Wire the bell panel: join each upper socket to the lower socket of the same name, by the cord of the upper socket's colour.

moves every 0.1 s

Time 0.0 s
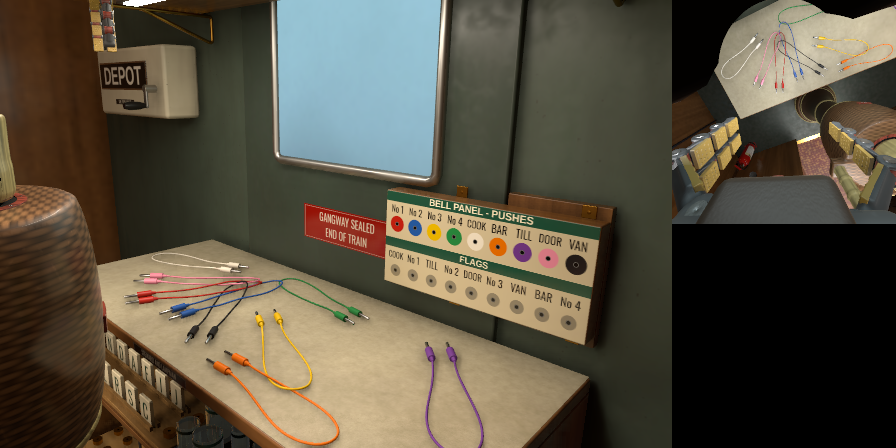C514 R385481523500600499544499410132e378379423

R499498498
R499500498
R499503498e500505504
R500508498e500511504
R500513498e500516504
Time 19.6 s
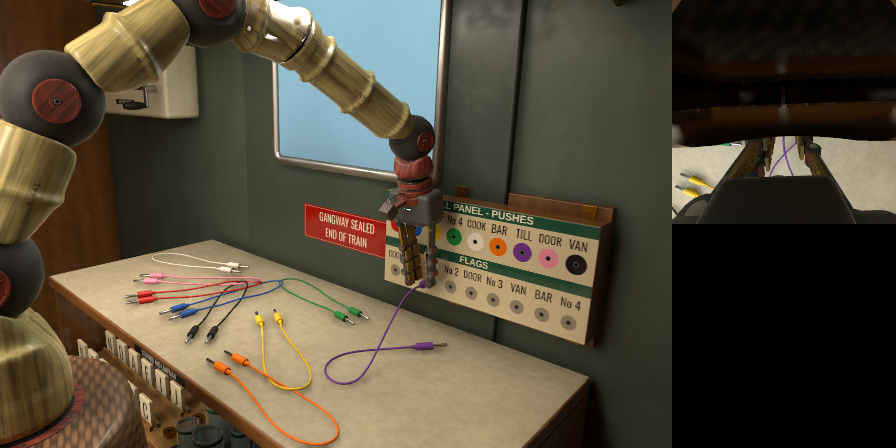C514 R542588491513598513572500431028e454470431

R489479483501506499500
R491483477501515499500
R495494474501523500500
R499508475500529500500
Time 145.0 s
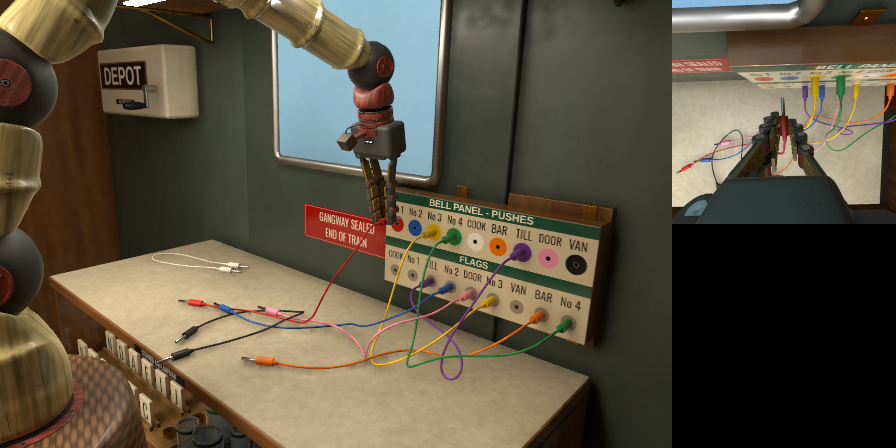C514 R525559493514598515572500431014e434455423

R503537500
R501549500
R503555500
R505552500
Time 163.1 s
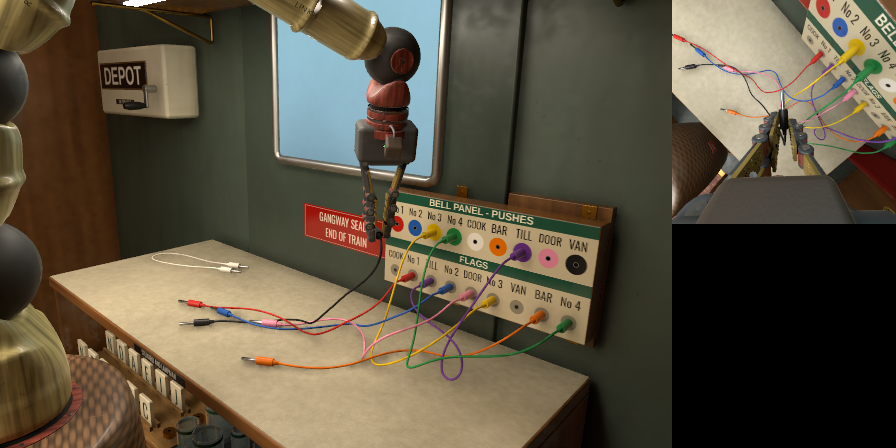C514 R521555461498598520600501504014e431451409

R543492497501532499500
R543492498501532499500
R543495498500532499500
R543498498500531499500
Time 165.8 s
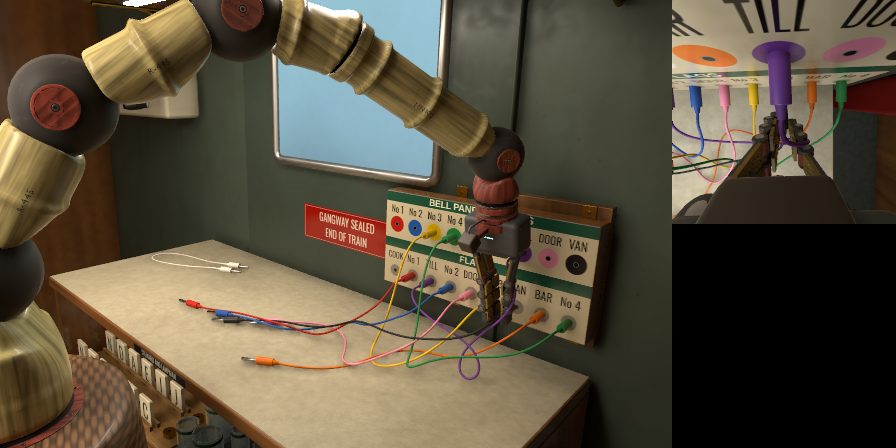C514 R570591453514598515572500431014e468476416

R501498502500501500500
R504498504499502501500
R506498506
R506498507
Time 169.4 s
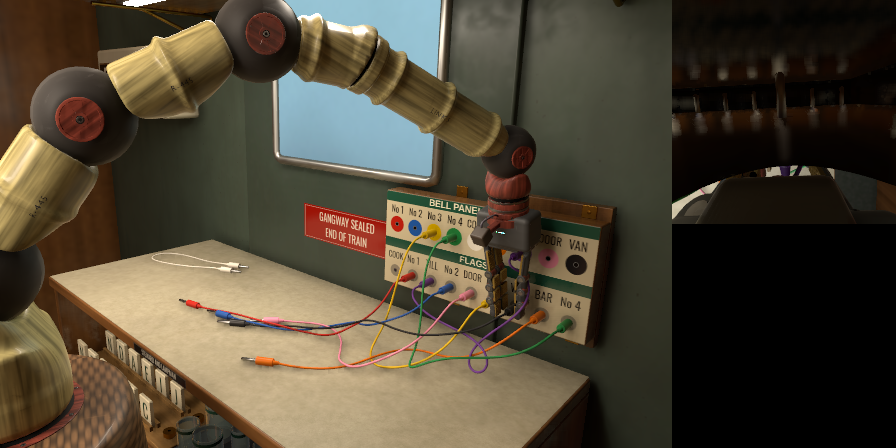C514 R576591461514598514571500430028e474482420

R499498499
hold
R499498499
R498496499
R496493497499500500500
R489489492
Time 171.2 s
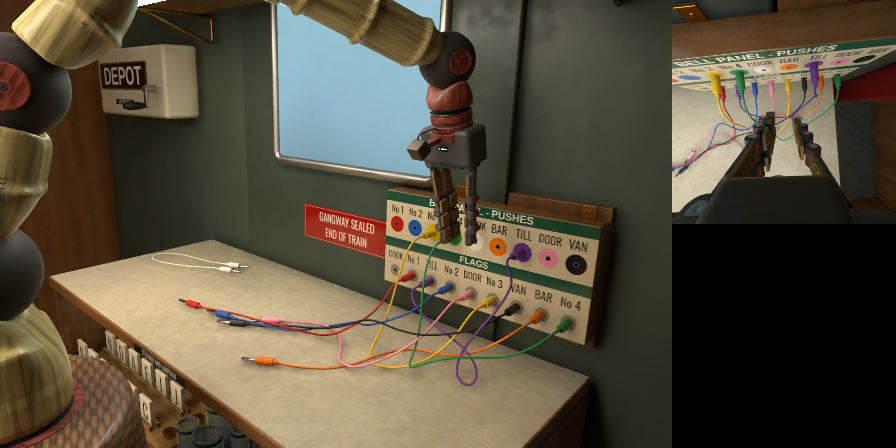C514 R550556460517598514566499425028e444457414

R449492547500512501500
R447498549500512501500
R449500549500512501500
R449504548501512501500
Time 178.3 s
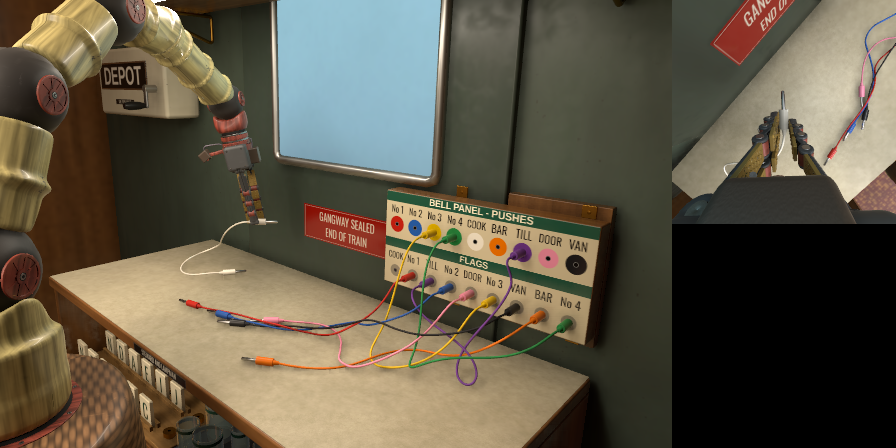C514 R452575555520598503506502400014e411469460

R547489446499482499500
R548493446499482500500
R549498447499483499500
R550501449499483499500
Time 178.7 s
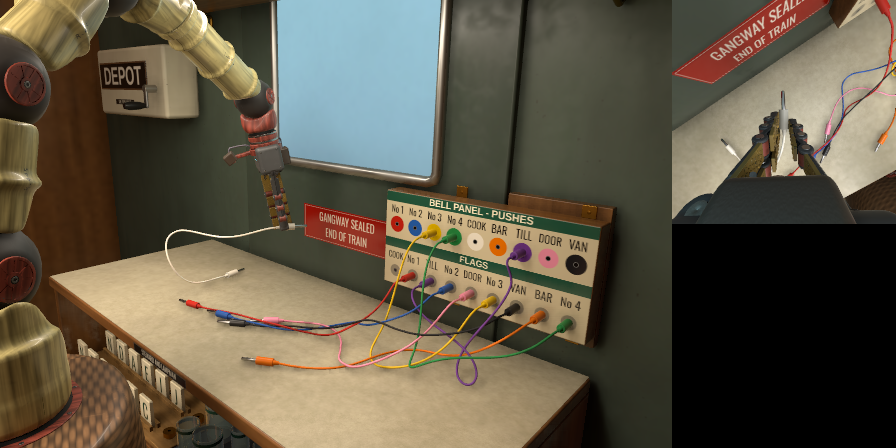C514 R472573534519598507530501405014e417460444

R551505450499483499500
R552507451499482499500
R552511452499483499500
R553513454499483499500
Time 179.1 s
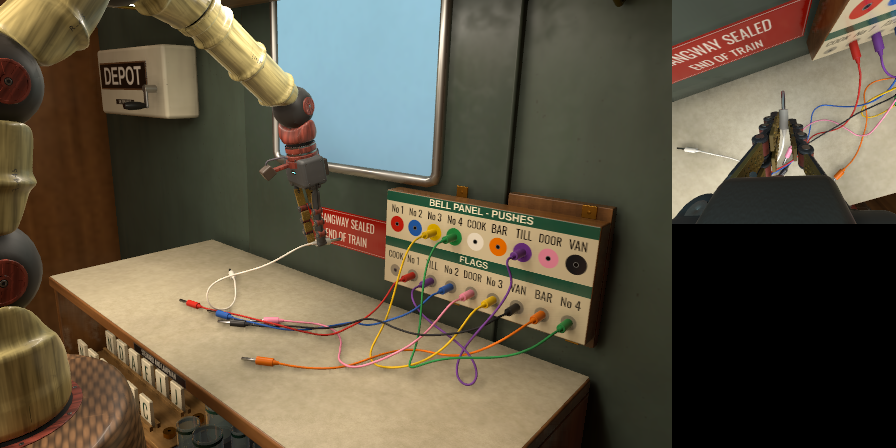C514 R493577515516598511552501415014e424458435

R553517456499484499500
R552519461500484499500
R546520470500487499500
R539519480500490498500
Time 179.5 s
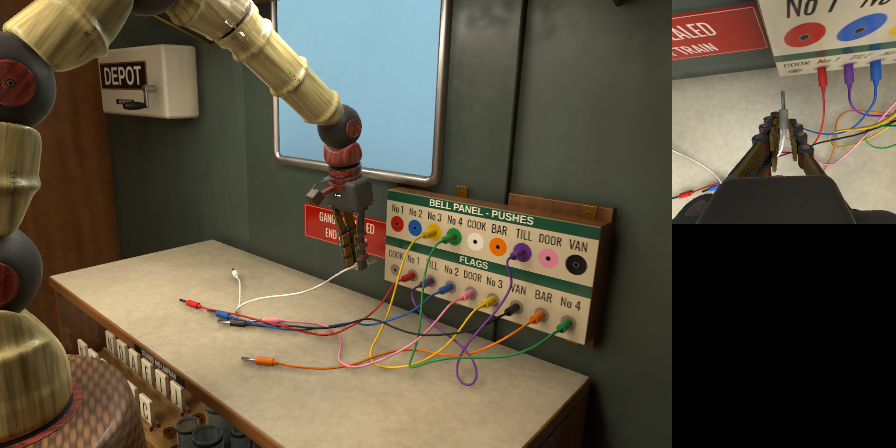C514 R513585501514598514568501427014e435461431

R527515490499494498500
R517510498500496499500
R509505502
R505503502
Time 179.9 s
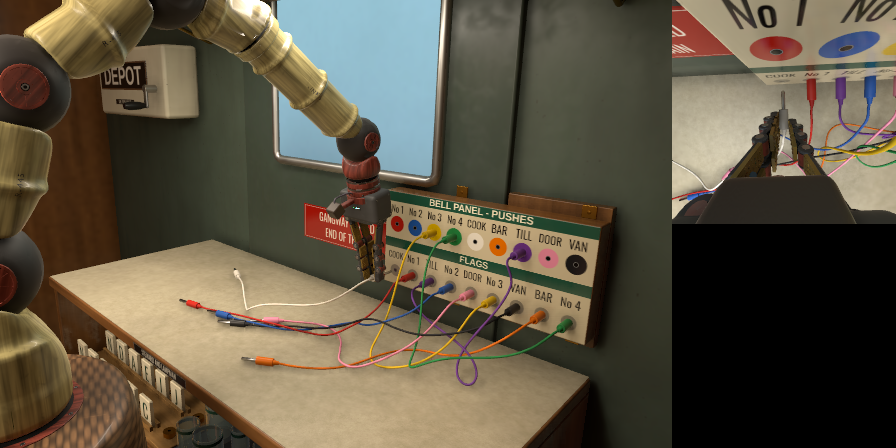C514 R520590501514598515572501430014e441465433

R503500501
hold
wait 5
R499499499
hold
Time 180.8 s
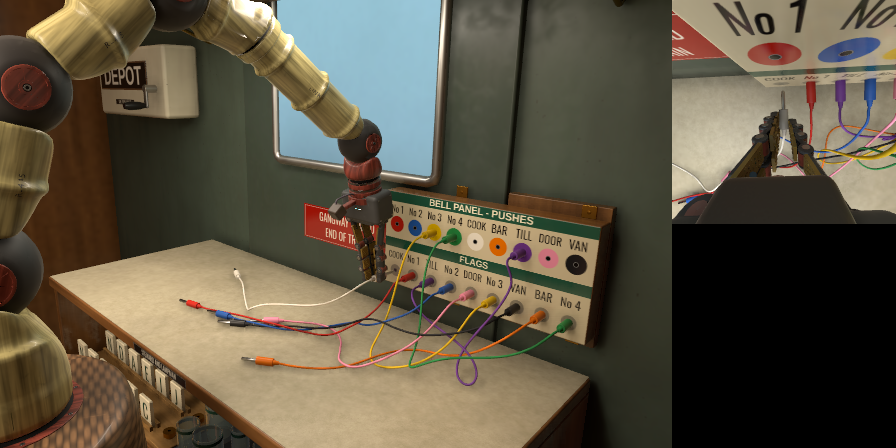C514 R521590501514598515572501430014e442466433

hold
hold
R501497501499499500500
R503497504498498500500
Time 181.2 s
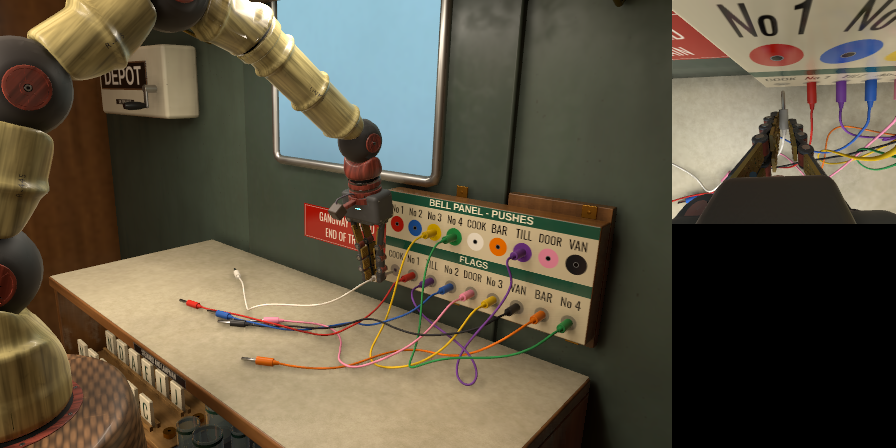C514 R521590502514598514572500431014e442466434

R505497507
R506499506
R505498505
R504498503501500500500
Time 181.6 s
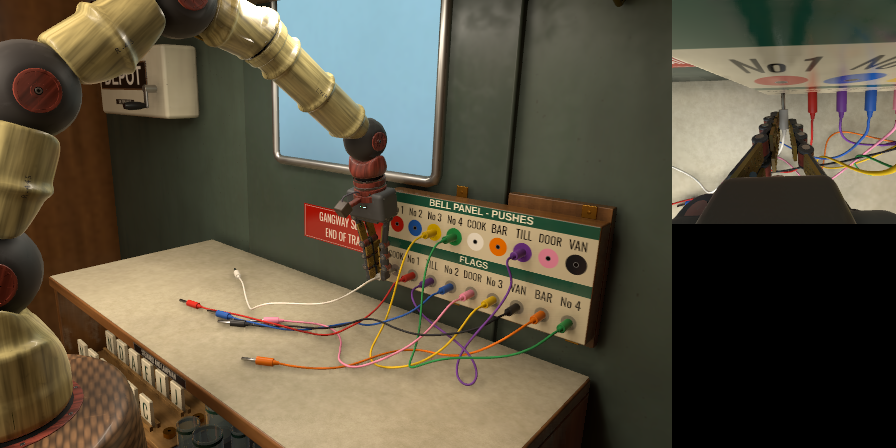C514 R523590504513598513573499431014e444468436

hold
hold
hold
hold
hold
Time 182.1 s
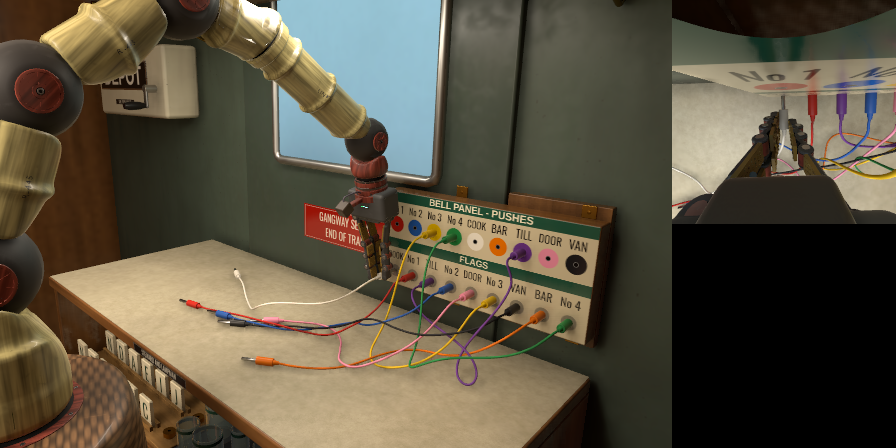C514 R524591505513598514572500431014e444468436

R500497500
R502497502
R505497505
R507497507
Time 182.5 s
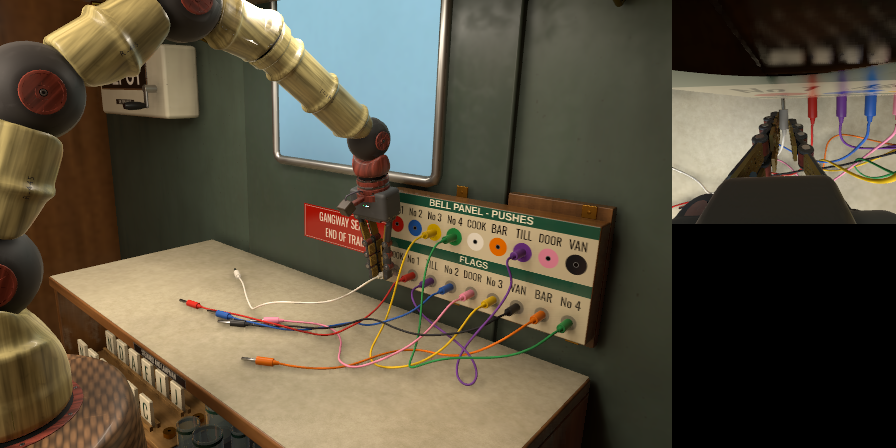C514 R525590506513598513572500431014e445469437

R508496508
R508496508
R508497509
R509497510
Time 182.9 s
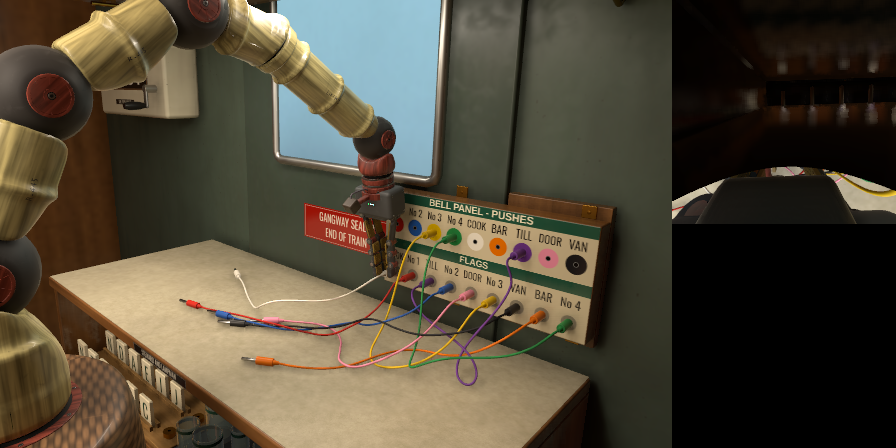C514 R527590508512598512572500431014e448471439

R508497508
R506497506
R506497506
R505497506
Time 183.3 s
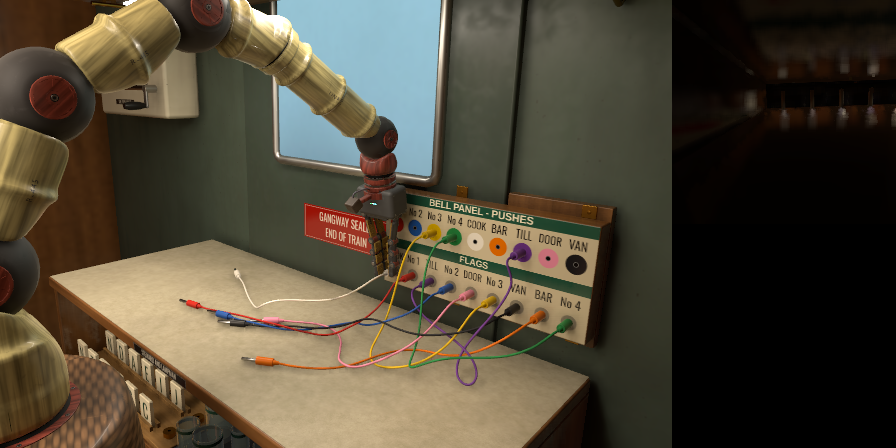C514 R528590509512599512572500431014e449473441

R503498503
R500498501
R499499499
R498499498
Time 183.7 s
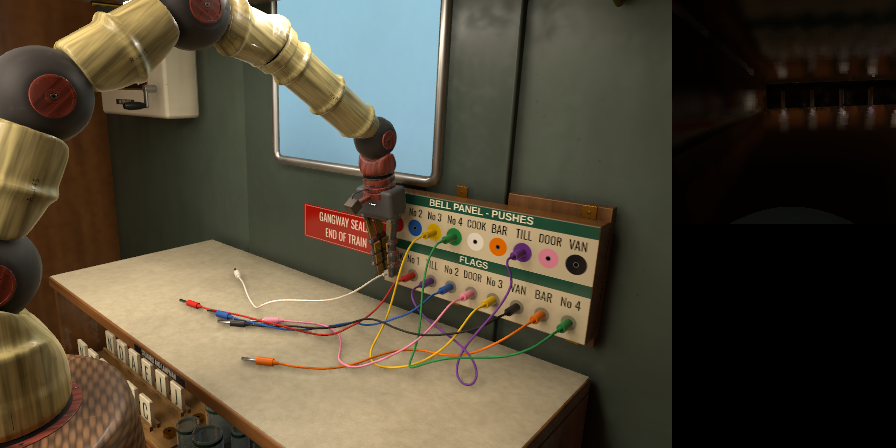C514 R527590509513598513572500431014e448472440

R498499498
hold
hold
R498498498500499500514
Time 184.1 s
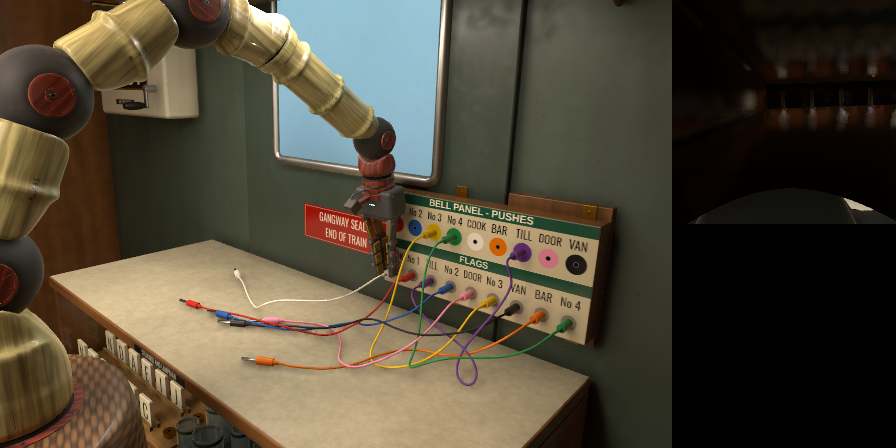C514 R527590509513598513572500431014e447471439

hold
hold
hold
hold
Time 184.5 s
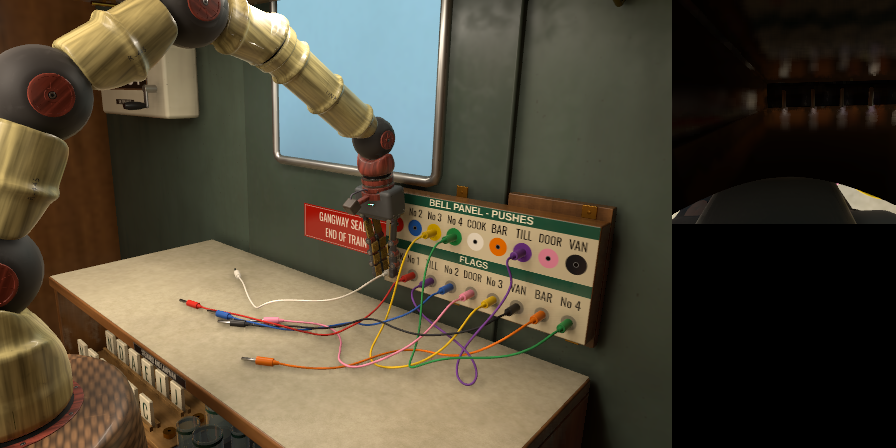C514 R527590509513598513573499431025e447471439

hold
hold
hold
R499496498
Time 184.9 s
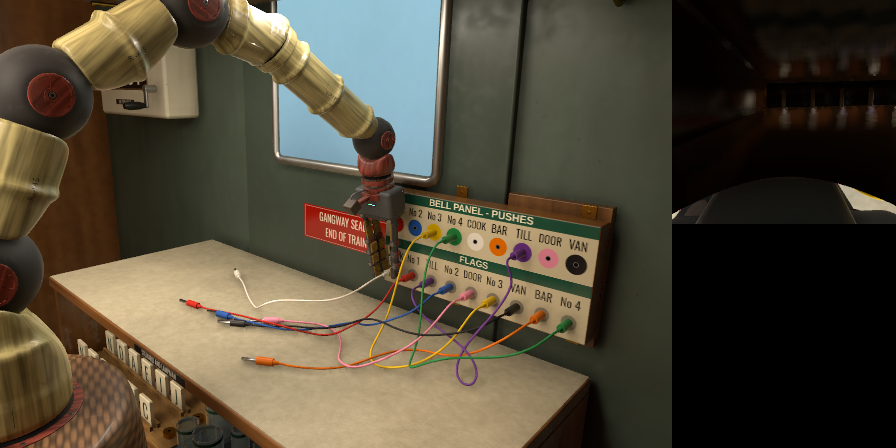C514 R527590509513598513573500432028e447471439

R497490496
R492482492
R486475487
R477469485501497499500
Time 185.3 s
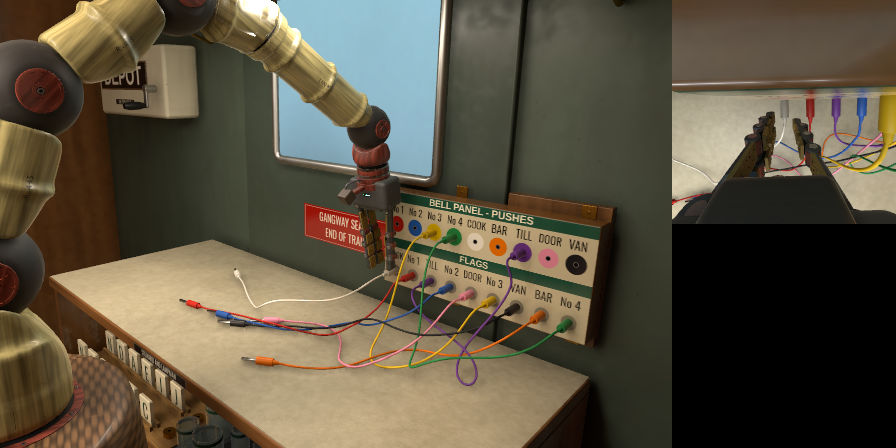C514 R523584505513598514573500432028e444467436

R466466486501491499500
R456467492500485500500
R450472499500479500500
R447480505500475500500
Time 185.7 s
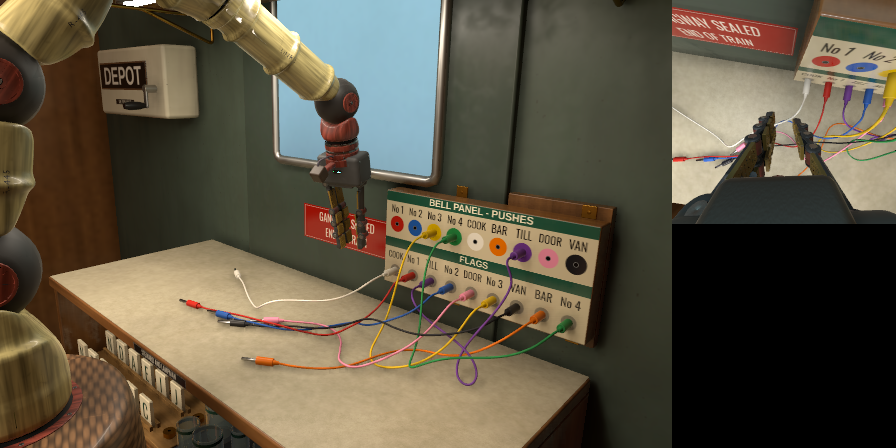C514 R506572503511598518587499450028e431457427

R445488509500473501500
R445494510500472501500
R446498511500472501500
R446501511500471500500
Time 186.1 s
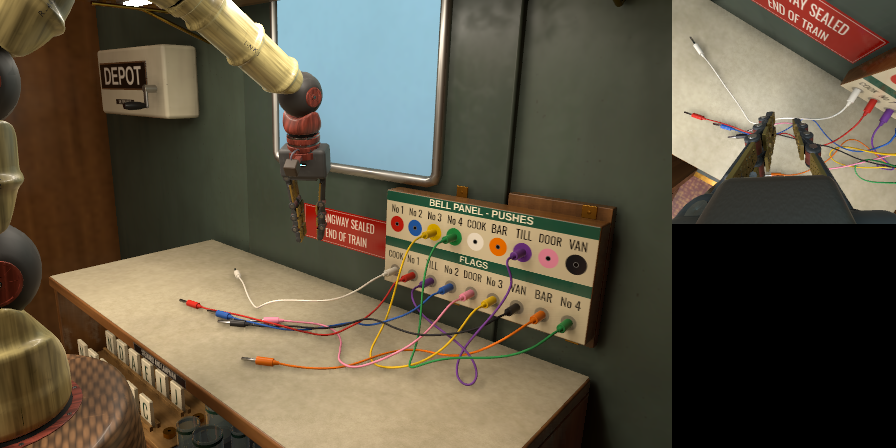C514 R484570508504598520599499485028e421453423

R446505511500471501500
R446508511500472501500
R446511511500472501500
R446513511500472501500
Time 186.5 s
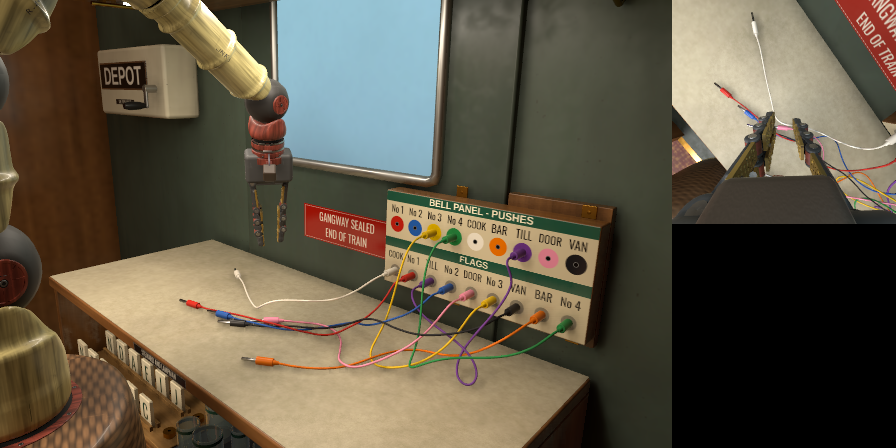C514 R463574512496598520597499524028e415452423

R446515511500472501500
R447517511500472501500
R447520510500473501500
R448523509500473501500
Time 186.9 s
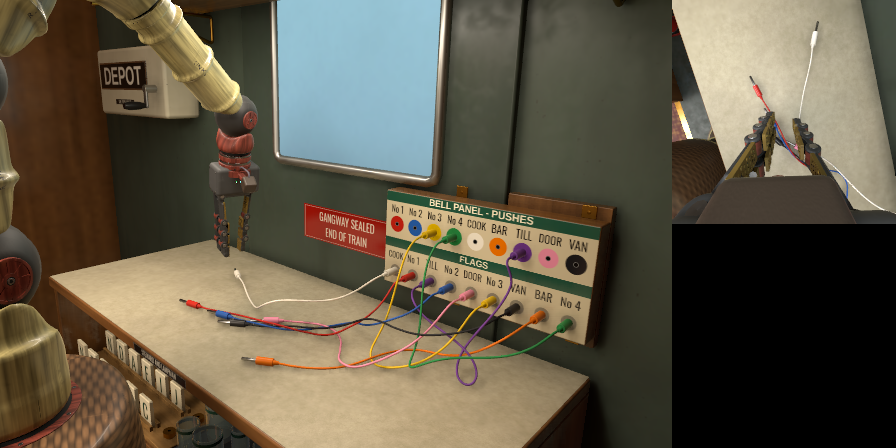C514 R442581517489598516581500558028e411454427

R449525509501474501500
R454527508501477501500
R462528506501481500500
R472526504500486500500
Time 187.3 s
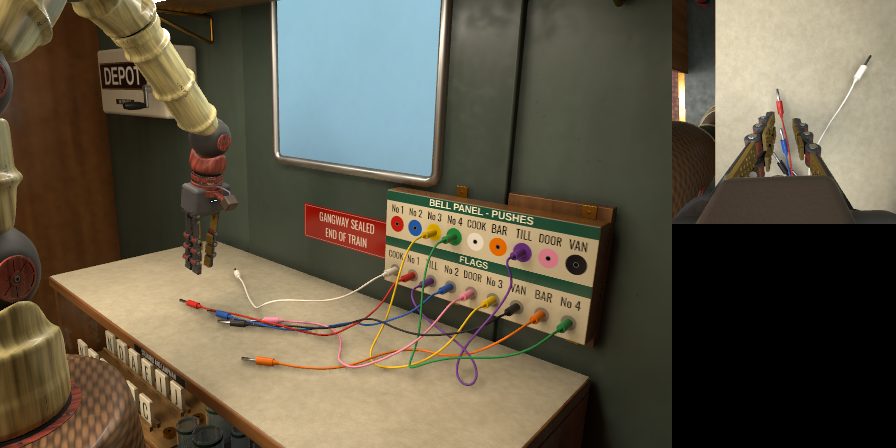C514 R425593520484598512560500580028e409457433

R483520503500491501500
R492514501501496501500
R497509499
R498504498501499500500
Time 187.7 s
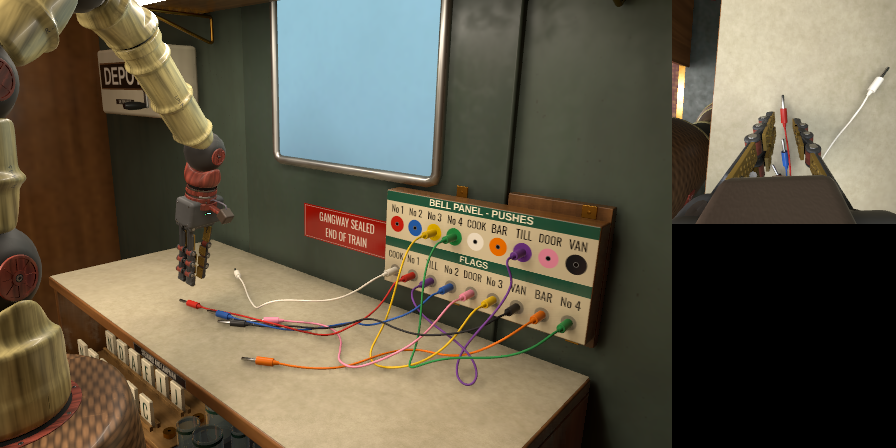C514 R422599521483598512556500583028e409460438

R499501499
R500499499500500500500
R500499499
hold
hold
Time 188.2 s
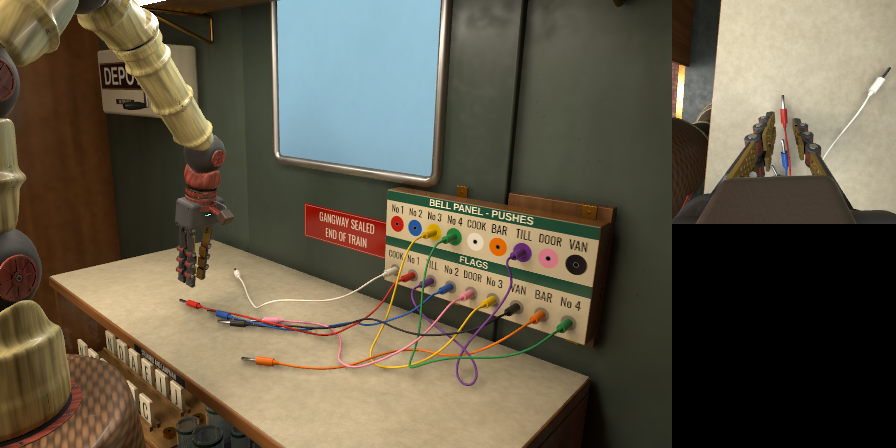C514 R422599521483598512555500583028e409460438

R500502498
R501507498500499500500
R502515497
R501522498
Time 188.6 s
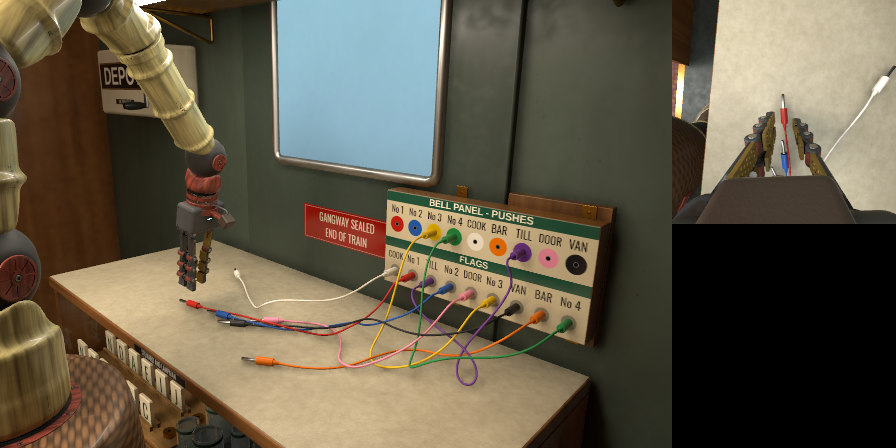C514 R422602520483598511555500584028e410461440

R500526498
R500525499
R500520499
R500514498
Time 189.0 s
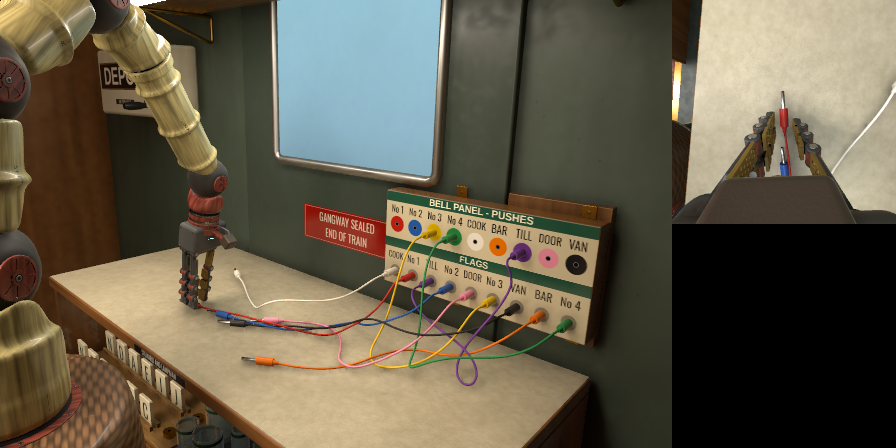C514 R422613520482598511555500584028e412466446

R500507499
R499503499500500500500
hold
hold
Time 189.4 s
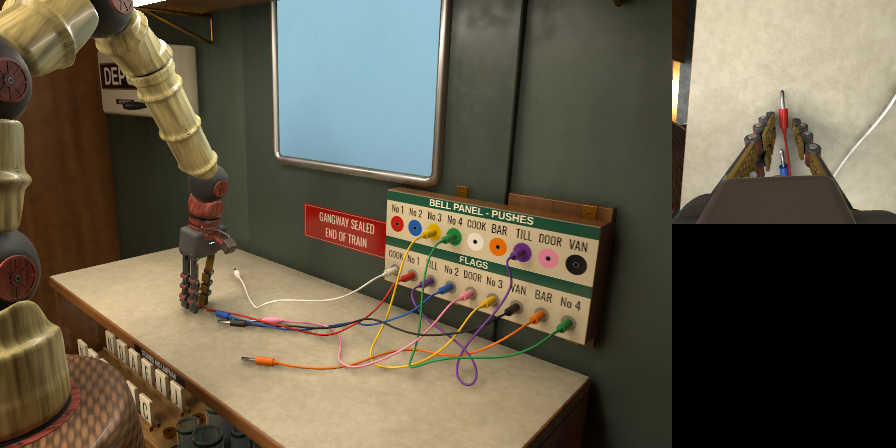C514 R422615520483598511555500584028e412467447

R499502498500500500472
hold
hold
hold
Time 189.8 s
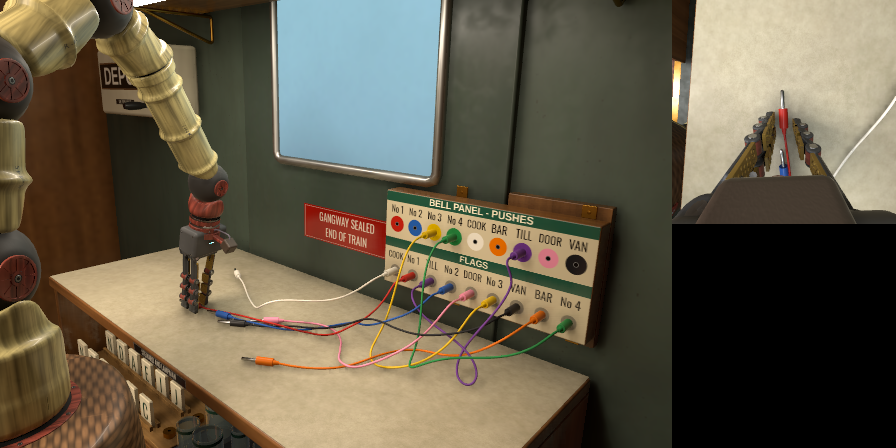C514 R422615520483598510555501584028e412467447

hold
R500502499
hold
hold
